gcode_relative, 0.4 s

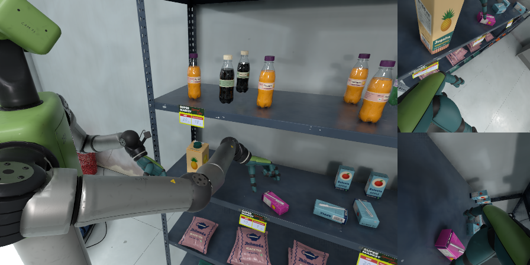R 749 -51 71, 14 -52 -84, 99 9 11, 96, tips 15 -12 123, 24 105 124, 6 106 125, -10 40 67, -21 39 60. L 332 64 99, -23 -80 -55, -85 -11 51, 96, tips 15 13 123, 24 -105 125, 7 -106 125, -10 -40 66, -21 -39 60. Camera 221 -589 634, 37 83 -43, 91 -41 -1

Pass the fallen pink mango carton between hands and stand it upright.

T1 G91 G1 X0.2 Y-16.9 Z-24.7 A0.0 B0.0 C2.1 S72.1
T1 M100 (thumb) 0.4 16.6 1.3
T1 M100 (index) -0.1 -15.6 0.8
T1 M100 (middle) 0.0 -16.6 -0.4
T2 G91 G1 X0.0 Y0.0 Z0.0 A0.0 B0.0 C0.0 S95.5
